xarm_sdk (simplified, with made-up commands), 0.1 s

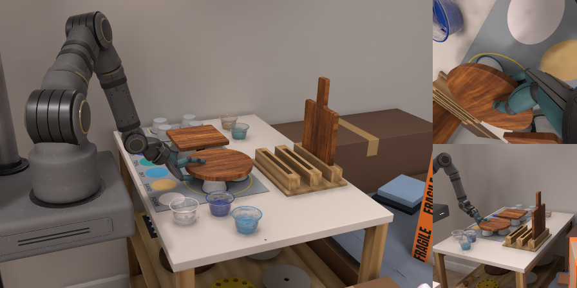R 434 249 53, 100 -1 0, 0 2 -100, 14, tips 14 23 105, 22 50 105, 8 51 106. Base. Camera 53 -870 616, 33 86 -38, 94 -35 0
arm.set_servo_cartesian([433.8, 249.0, 53.2, -89.9, 1.4, -90.5])
arm.set_gripper_position(153)
arm.move_thumb(13.8, 23.4, 104.9)
arm.move_index(22.3, 50.3, 105.1)
arm.move_middle(7.6, 50.7, 106.1)
base.move(0.0, 0.0, 0.0)

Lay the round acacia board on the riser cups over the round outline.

arm.set_servo_cartesian([433.2, 249.0, 53.1, -90.2, 1.4, -90.4])
arm.set_gripper_position(303)
arm.move_thumb(13.3, 16.9, 103.9)
arm.move_index(21.8, 58.9, 105.0)
arm.move_middle(6.7, 60.4, 105.0)
base.move(0.0, -0.1, 0.0)
